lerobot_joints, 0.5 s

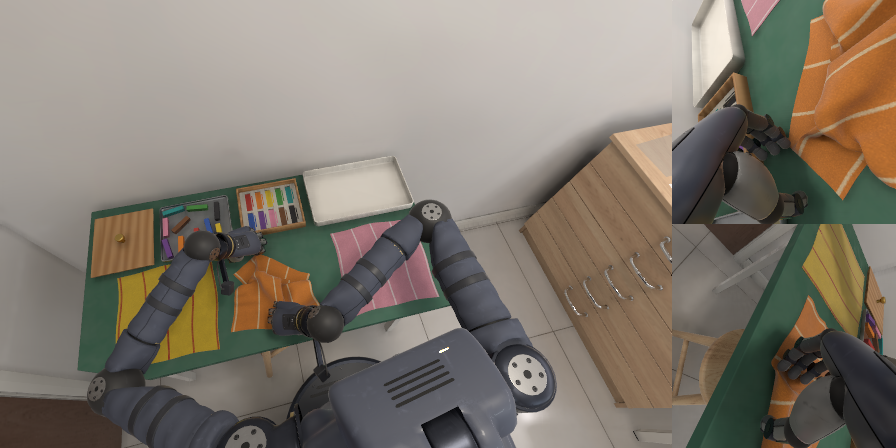R joints 89 1 -99 122 -129 76 -138, 327 118 22, 31 -23 -92, 23 96 -16, 51, tips 15 14 124, 22 80 125, 4 79 125, -13 80 121, -28 82 109. L joints 57 52 -55 105 77 -71 -39, 538 211 22, 24 21 -95, -22 96 16, 50, tips 15 -15 124, 21 -79 126, 4 -80 125, -13 -80 121, -27 -82 109. Torso joints 533. Base. Camera 110 106 924, 45 -16 -88, -28 -96 3
{"right_j1.pos": 88.6, "right_j2.pos": 1.4, "right_j3.pos": -98.8, "right_j4.pos": 122.2, "right_j5.pos": -129.2, "right_j6.pos": 76.2, "right_j7.pos": -137.5, "right_grip.pos": 53, "right_thumb_x.pos": 14.8, "right_thumb_y.pos": 14.2, "right_thumb_z.pos": 124.4, "right_index_x.pos": 21.5, "right_index_y.pos": 80.2, "right_index_z.pos": 125.1, "right_middle_x.pos": 4.3, "right_middle_y.pos": 79.3, "right_middle_z.pos": 125.3, "right_ring_x.pos": -12.6, "right_ring_y.pos": 80.1, "right_ring_z.pos": 121.3, "right_little_x.pos": -27.7, "right_little_y.pos": 81.6, "right_little_z.pos": 109.4, "left_j1.pos": 56.9, "left_j2.pos": 52.1, "left_j3.pos": -54.6, "left_j4.pos": 105.5, "left_j5.pos": 76.8, "left_j6.pos": -71.4, "left_j7.pos": -38.9, "left_grip.pos": 52, "left_thumb_x.pos": 15.1, "left_thumb_y.pos": -14.6, "left_thumb_z.pos": 124.4, "left_index_x.pos": 20.7, "left_index_y.pos": -78.9, "left_index_z.pos": 125.9, "left_middle_x.pos": 4.4, "left_middle_y.pos": -79.7, "left_middle_z.pos": 125.5, "left_ring_x.pos": -12.6, "left_ring_y.pos": -80.3, "left_ring_z.pos": 121.2, "left_little_x.pos": -27.3, "left_little_y.pos": -81.6, "left_little_z.pos": 109.4, "t1.pos": 533.4, "forward.pos": 0.0, "left.pos": 0.0, "turn_left.pos": 0.0}

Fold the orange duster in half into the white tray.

{"right_j1.pos": 91.6, "right_j2.pos": 3.1, "right_j3.pos": -95.5, "right_j4.pos": 124.1, "right_j5.pos": -124.2, "right_j6.pos": 77.2, "right_j7.pos": -138.9, "right_grip.pos": 52, "right_thumb_x.pos": 15.1, "right_thumb_y.pos": 13.4, "right_thumb_z.pos": 124.4, "right_index_x.pos": 21.4, "right_index_y.pos": 79.4, "right_index_z.pos": 125.5, "right_middle_x.pos": 4.2, "right_middle_y.pos": 79.3, "right_middle_z.pos": 125.3, "right_ring_x.pos": -12.6, "right_ring_y.pos": 80.4, "right_ring_z.pos": 121.3, "right_little_x.pos": -27.7, "right_little_y.pos": 81.6, "right_little_z.pos": 109.4, "left_j1.pos": 61.2, "left_j2.pos": 50.1, "left_j3.pos": -54.5, "left_j4.pos": 106.6, "left_j5.pos": 77.8, "left_j6.pos": -78.2, "left_j7.pos": -34.2, "left_grip.pos": 53, "left_thumb_x.pos": 15.2, "left_thumb_y.pos": -13.8, "left_thumb_z.pos": 124.4, "left_index_x.pos": 20.7, "left_index_y.pos": -79.3, "left_index_z.pos": 125.9, "left_middle_x.pos": 4.4, "left_middle_y.pos": -79.8, "left_middle_z.pos": 125.5, "left_ring_x.pos": -12.6, "left_ring_y.pos": -80.7, "left_ring_z.pos": 121.2, "left_little_x.pos": -27.3, "left_little_y.pos": -81.7, "left_little_z.pos": 109.4, "t1.pos": 533.3, "forward.pos": 0.0, "left.pos": 0.0, "turn_left.pos": 0.0}
